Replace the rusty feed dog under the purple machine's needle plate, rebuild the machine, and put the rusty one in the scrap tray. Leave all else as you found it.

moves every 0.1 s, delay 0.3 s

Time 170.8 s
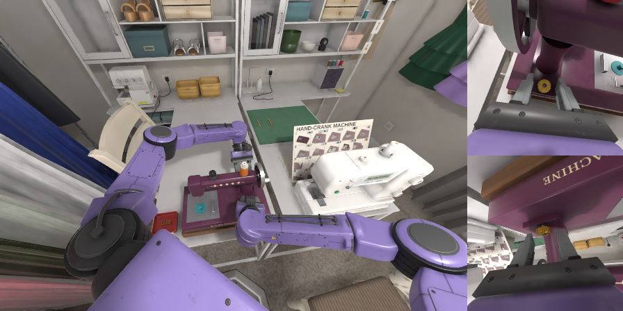C548 R518650325502569573400501501045e590584266 L514650351520572433405499470045e445583338

R499501501501472502460 L501500502500471498463
R501498502501500501463 L500499501500499499500
R501496502500524500500 L499499499500523500500
R502496502500544500500e486534509 L498499498500543500500
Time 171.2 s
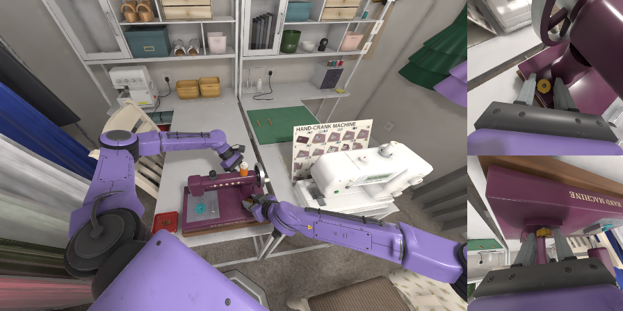C548 R517651325455569557422501438026e607580255 L515651352559572462446500416026e419581331

R503497500501556501500e467527524 L497499498500555500500
R503497499501563501500 L497499499500562499500
R503498498502566502500e431505542 L496499500500566499500e586509514
R503499497502567502500 L496500500501566498500e585509506
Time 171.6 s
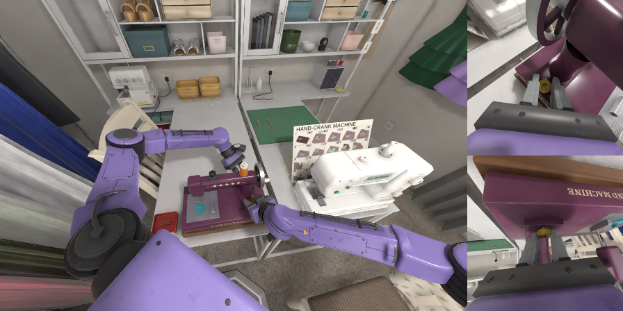C548 R517651325472569566409502459025e606583254 L515651351547571448427499432025e422581333

R503500497502566502500 L496500501502565498500e580507499
R504500498502560502500 L496501501502559498500e565504494
R504500499501553502500 L496501501501552498500
R503500499501537502500 L497501501501536499500
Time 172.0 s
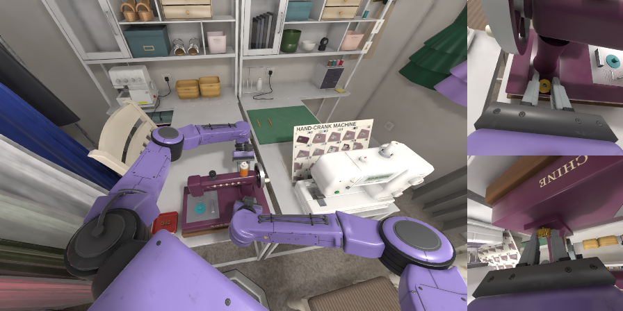C548 R519651325524568569405502531025e586586267 L514651350499570428400498499025e450584338

R502500500501518501512 L499501500500518499512
R500498500501486501500 L501500500500487500500
R496497498501458500507e551499491 L503498500500459500515e461499507
R495496499501438500500e578501481 L504496501500438500500
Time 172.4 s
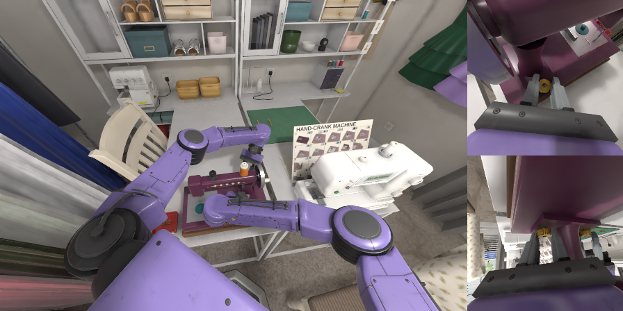C548 R520651325557568546436501577028e564586274 L513651351463571440414500552025e469585337

R495496499500430500500e588505469 L505496500500429500500
R495496501500428501500e590507457 L505497501500426500500
R496495502500427501500e583502450 L504497501500426499500
R496500501500430501500e567494453 L504499502501429499500
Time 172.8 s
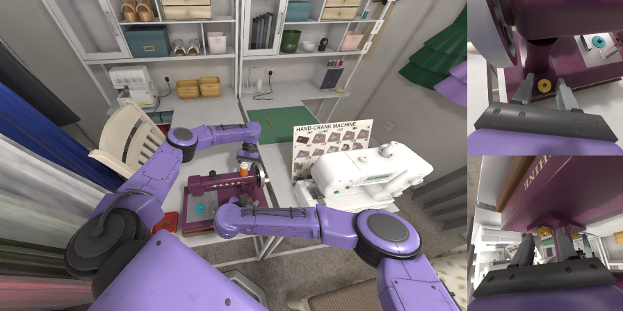C548 R519651325532568566410501543045e575586271 L514651351491571430401499512045e461585338

R497505499500434501492e545481466 L503501502501433499492
R498505498501449502500 L502502502500448499500
R500502500501468502460 L501501502500467498460
R501498502501495502463 L501499501499495498500
